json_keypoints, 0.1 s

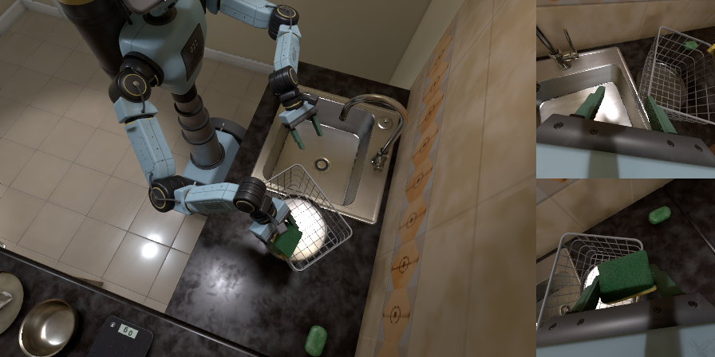R 584 -464 1029, 54 -15 -83, -29 -96 -1, 79. L 557 -126 1038, 60 -37 -71, -52 -85 0, 70. Camera 605 -670 1905, -14 38 -91, 94 34 0
{"right": {"points": [519.3, -445.1, 1128.5, 598.2, -416.3, 1029.5, 569.6, -511.0, 1028.6]}, "left": {"points": [484.9, -82.0, 1123.1, 533.7, -164.6, 1038.3, 580.5, -88.3, 1038.1]}}

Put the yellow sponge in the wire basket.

{"right": {"points": [536.6, -396.9, 1131.5, 606.5, -365.7, 1027.1, 579.2, -458.9, 1026.1]}, "left": {"points": [484.9, -82.0, 1123.3, 533.7, -164.7, 1038.6, 580.5, -88.4, 1038.4]}}
